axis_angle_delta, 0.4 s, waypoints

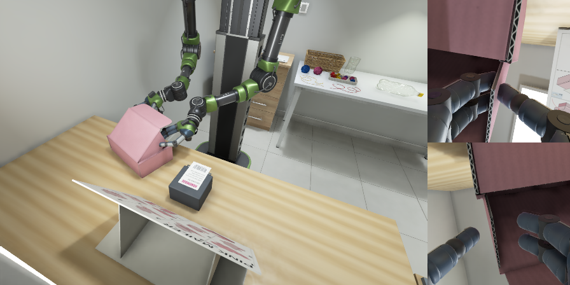R 473 -250 121, 96 -8 -25, 10 99 7, 37, tips 0 -27 146, 12 26 146, -12 26 147. L 568 -51 112, 85 -47 -25, 47 88 -7, 0, tips 0 5 144, 12 -7 146, -12 -9 146. Base. Camera 1031 346 619, -72 -28 -64, -41 91 7

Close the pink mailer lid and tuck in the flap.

right position: -6.0 -1.1 1.7; rotation: 0.45 -0.84 0.30 0.2; gripper: 6.5; thumb: 0.0 -1.7 0.0; index: 0.0 1.7 0.0; middle: 0.0 1.7 0.0
left position: 0.0 -0.1 0.0; rotation: -0.22 -0.02 -0.98 0.3; thumb: 0.0 -2.3 -1.3; index: 0.0 2.5 -1.5; middle: 0.0 2.3 -1.3
base: 0.0 0.0 0.0
